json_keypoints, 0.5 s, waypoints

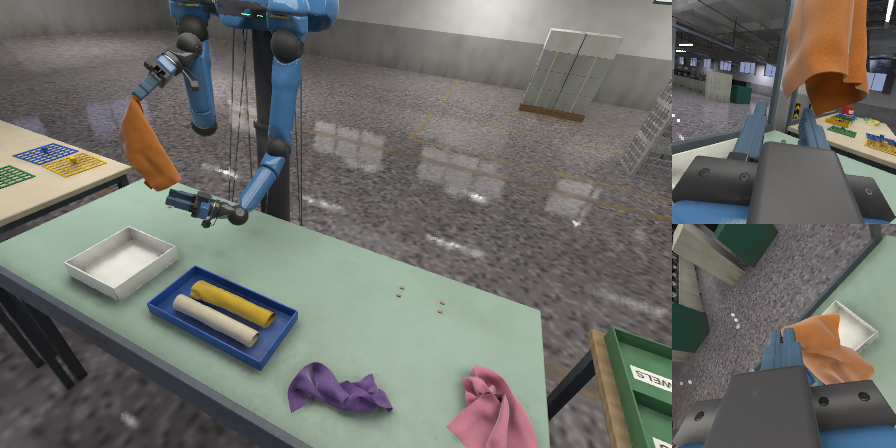R 527 -8 537, 86 -12 -49, -39 -78 -49, 3. L 552 54 221, 54 -75 37, -81 -59 0, 39. Base. Camera 1186 912 824, -75 -31 -58, -43 90 8
{"right": {"points": [423.4, 6.1, 596.0, 531.1, 0.9, 542.3, 522.3, -16.7, 531.1]}, "left": {"points": [486.8, 144.1, 176.1, 528.2, 36.7, 220.9, 575.9, 71.1, 220.9]}, "base": [0.0, 0.0, 0.000]}

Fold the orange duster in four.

{"right": {"points": [422.6, 4.9, 595.8, 531.0, 1.0, 542.9, 521.0, -19.1, 530.2]}, "left": {"points": [501.8, 123.2, 199.7, 544.6, 16.7, 244.5, 589.8, 49.4, 244.3]}, "base": [-0.1, 0.0, 0.000]}
